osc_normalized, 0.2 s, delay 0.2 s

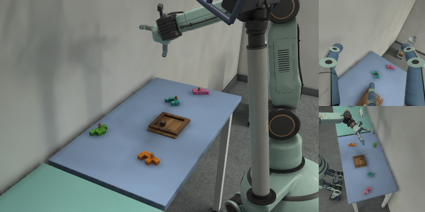R 488 55 1190, 73 -57 -38, -68 -64 -36, 142, tips 0 -82 147, 71 41 147, -71 41 147. Base. Camera -463 992 1608, 62 -61 -49, -70 -72 0

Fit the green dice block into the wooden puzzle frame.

[0.000, 0.000, 0.000, 0.000, 0.000, 0.000, -1.00, 0.000, 0.000, 0.000, 0.000, 0.000, 0.000, 0.000, 0.000, 0.000, -0.042, 0.155, 0.001]
